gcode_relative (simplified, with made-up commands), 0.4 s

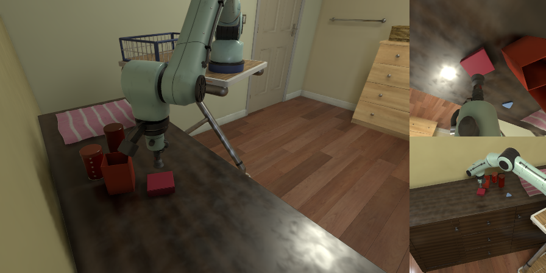R 447 -716 69, 0 0 -100, -86 -50 0, 40. Camera 764 -991 385, -48 72 -50, 83 56 0

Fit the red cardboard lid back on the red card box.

G91 G1 X0.8 Y1.2 Z-4.6
